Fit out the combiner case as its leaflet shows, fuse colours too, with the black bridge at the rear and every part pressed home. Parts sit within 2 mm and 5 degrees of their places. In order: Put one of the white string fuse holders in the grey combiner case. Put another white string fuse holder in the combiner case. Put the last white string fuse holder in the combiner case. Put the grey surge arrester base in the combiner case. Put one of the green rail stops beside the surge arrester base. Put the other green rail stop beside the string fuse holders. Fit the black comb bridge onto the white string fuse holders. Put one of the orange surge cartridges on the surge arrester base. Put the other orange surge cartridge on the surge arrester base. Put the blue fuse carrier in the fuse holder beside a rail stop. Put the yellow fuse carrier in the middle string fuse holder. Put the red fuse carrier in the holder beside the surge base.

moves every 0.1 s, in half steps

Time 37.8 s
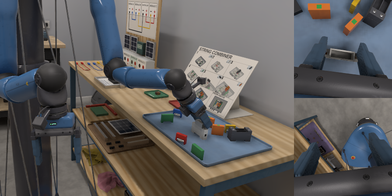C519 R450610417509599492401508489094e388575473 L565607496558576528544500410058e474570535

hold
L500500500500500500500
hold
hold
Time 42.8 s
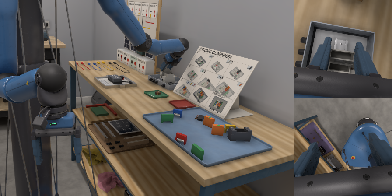C519 R450610417509599492401508489094e388575473 L538601688467576555586500552044e500549601

L502512497
hold
L500500500
hold
hold
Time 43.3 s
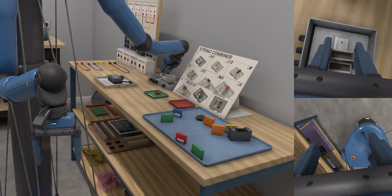C519 R450610417509599492401508489094e388575473 L538603687467576555586500551044e500548601

L501502496
L503506492502500501500
L502510494
L501512498
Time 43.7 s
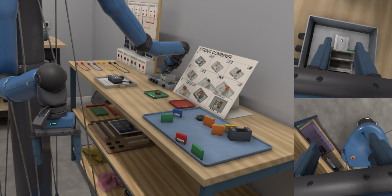C519 R450610417509599492401508489094e388575473 L539604686467576556586500551044e500549600

L500514500
L497518500497500500500
L497522500
L498528499
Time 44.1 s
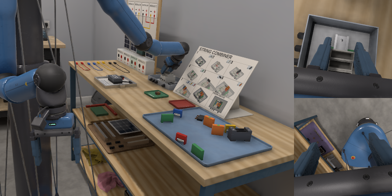C519 R449610417509599493401508489094e388575473 L539605686467576556586500551044e501548601

L498532499
L498536499494500501500
hold
hold
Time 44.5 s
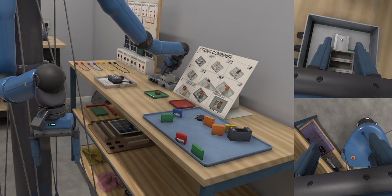C519 R449611416509599493401508489094e388575473 L539606686467576556586500551044e501547602

L498522499497500500500
L498512499
L498502499
L498494499500500500500
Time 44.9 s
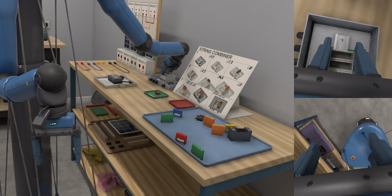C519 R450610417509599492401508489094e388575473 L539606686467576555586500551044e500548601

hold
L498492499
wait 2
L498496499500500500510
L498498499
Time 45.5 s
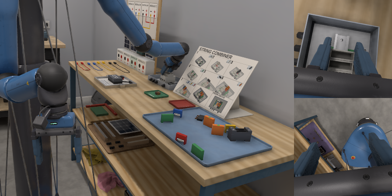C519 R450610417509599492401508489094e388575473 L539606686467576556586500551044e500549600

hold
hold
hold
hold
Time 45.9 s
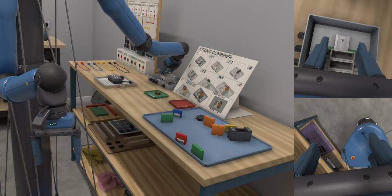C519 R450610417509599492401508489094e388575472 L539605686467576556586500551054e500549600

hold
hold
hold
L501486496501498498500
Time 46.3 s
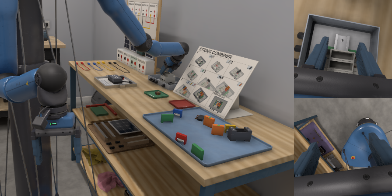C519 R450610417509599492401508489094e388575473 L539605686467576556586500551054e500549600

L506472489504498495500
L511460473505496487500
L515452455507492478537
L525448433510488467500
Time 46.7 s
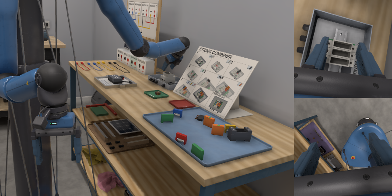C519 R450610417509599492401508489094e388575473 L542596679474577558582486555054e497554595

L534448415512484456500
L538452403509482449500
L540456394504480442500
L541464390497476439500
